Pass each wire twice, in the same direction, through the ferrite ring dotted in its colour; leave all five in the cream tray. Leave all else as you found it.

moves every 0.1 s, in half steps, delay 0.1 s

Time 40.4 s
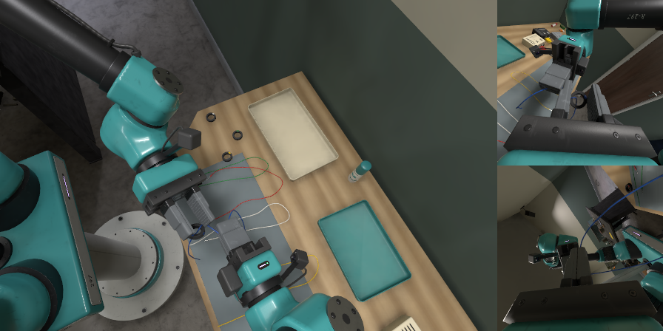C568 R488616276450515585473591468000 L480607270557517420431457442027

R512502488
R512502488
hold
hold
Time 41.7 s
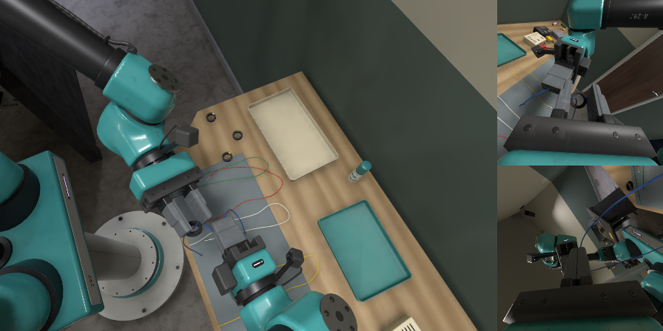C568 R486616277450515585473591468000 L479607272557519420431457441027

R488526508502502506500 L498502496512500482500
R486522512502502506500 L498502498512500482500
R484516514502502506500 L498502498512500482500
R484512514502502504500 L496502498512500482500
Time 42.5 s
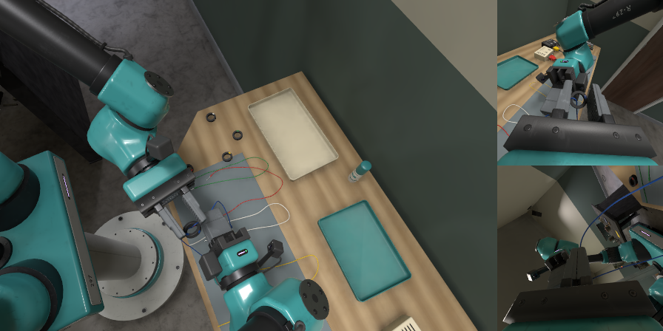C568 R480622281451508587465589472000 L477608271562518423424487436027

R482496508502502502500 L498500498506500488500
R486496506 L500498498504500492500
R492498506500500500500
hold
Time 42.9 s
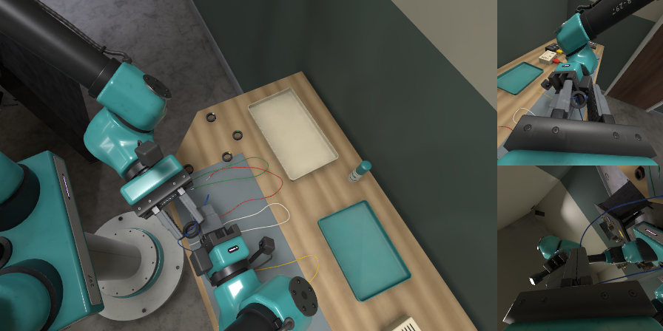C568 R476621283452506588463589474000 L477608271563518425424497435027

hold
hold
hold
hold
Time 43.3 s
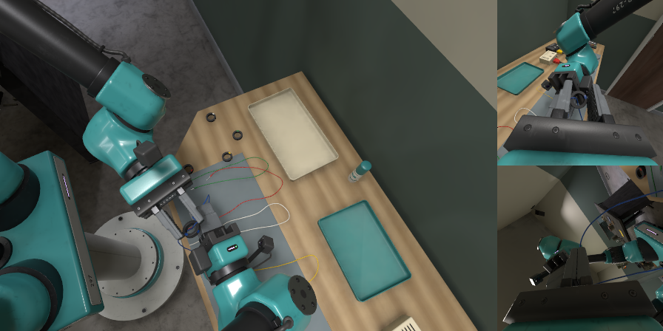C568 R476621283452506588463589474000 L477608271563518425424497435027

hold
hold
hold
hold
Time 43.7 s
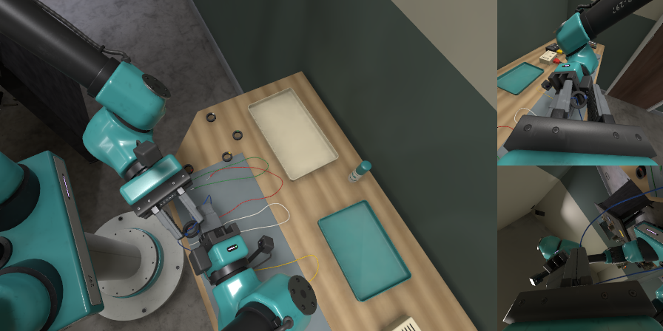C568 R476621283452506588463589474000 L477608271563518425424497435027

hold
hold
hold
hold
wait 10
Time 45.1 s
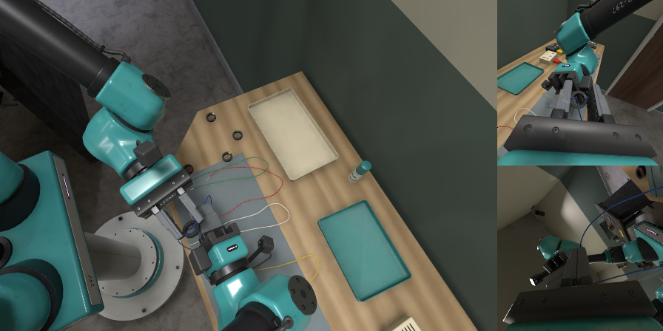C568 R476621283452506588463589474000 L477608271563518425424497435027

hold
hold
hold
hold
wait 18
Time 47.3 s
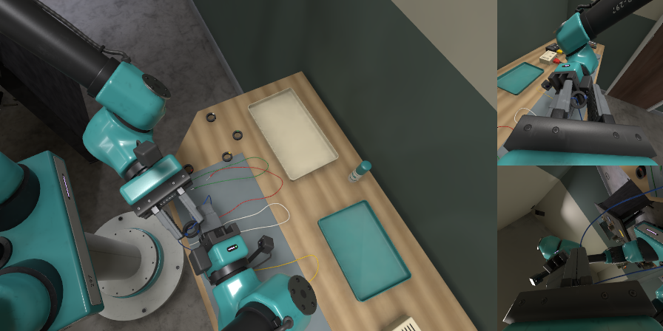C568 R476621283452506588463589474000 L477608271563518425424497435027

hold
hold
hold
hold
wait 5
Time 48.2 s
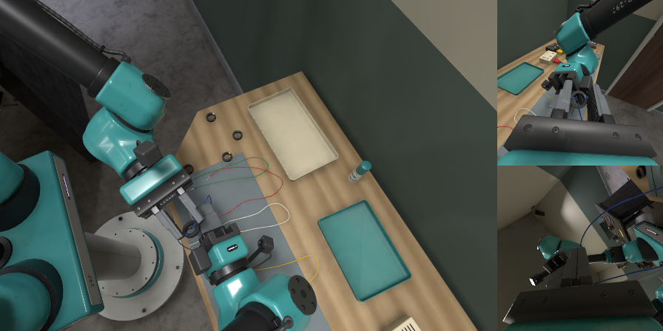C568 R476621283452506588463589474000 L477608271563518425424497435027

hold
hold
hold
hold
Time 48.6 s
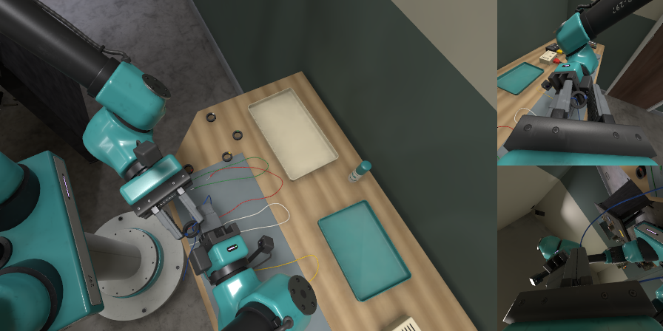C568 R476621283452506588463589474000 L477608271563518425424497435027

hold
hold
hold
hold
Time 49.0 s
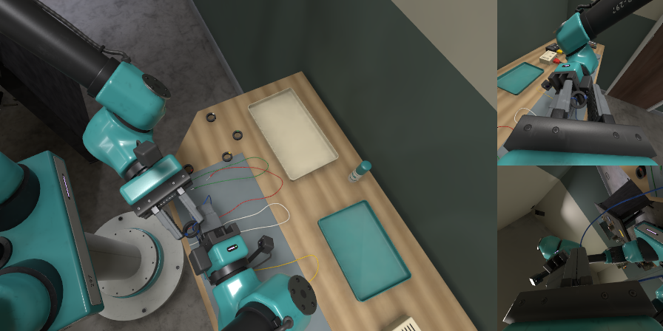C568 R476621283452506588463589474000 L477608271563518425424497435027

hold
hold
hold
hold
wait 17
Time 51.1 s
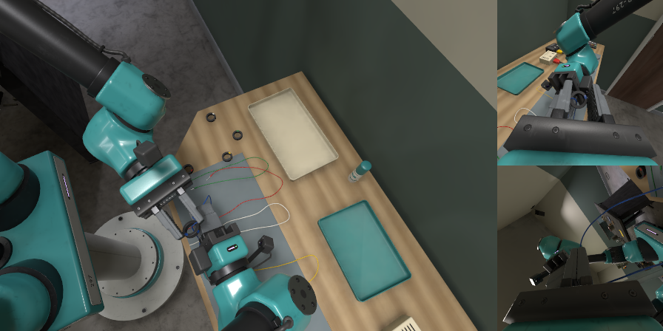C568 R476621283452506588463589474000 L477608271563518425424497435027

hold
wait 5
R502502496
R506504492500500500512
R504502494
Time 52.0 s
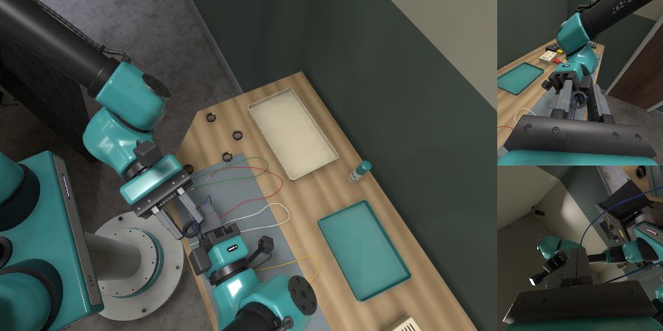C568 R476621283452506588463589474000 L477608271563518425424497435027

hold
R500500498
R504502496500502498500 L500502500
R518502476498502488500
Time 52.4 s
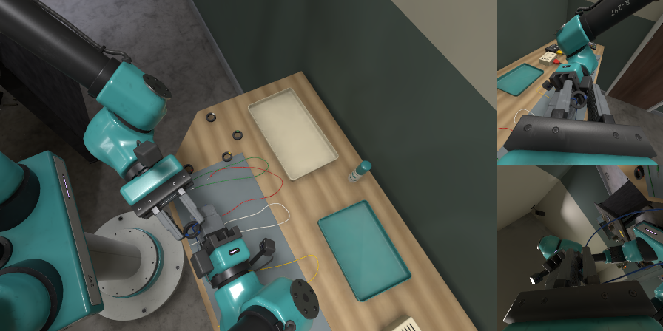C568 R477621282452506588463589474012 L477608270563517425424497435027

R534502454496502476500
R538502446496502468503
R532498448494502460503 L502500500498500502500
R520492462494504452500 L506500502492500510500
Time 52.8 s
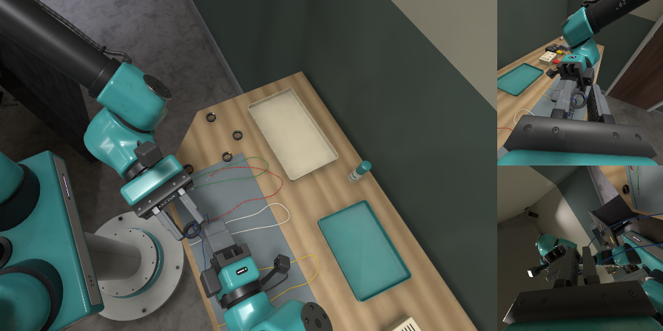C568 R483622274455515588477593472013 L477608270563517425424497435027

R510484474494504448531 L510500502486500520500
R502482484492504448500 L512498504484500524500
R498480488492504448500 L512498504484500524500
R496480490492504446500 L512498504484500522500
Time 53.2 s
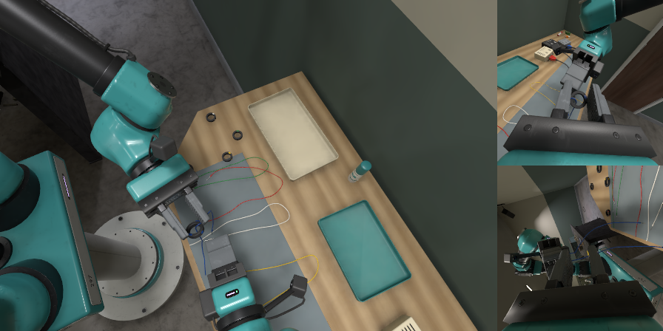C568 R486619267467535588512594468033 L479608271561518423425482436027

R496480490492504446500 L512498502482500522500
R498478490494504448500 L512500502482500524500
R498476488494504448500 L512500504484500524500
R496478490492504448500 L512498504484500524500
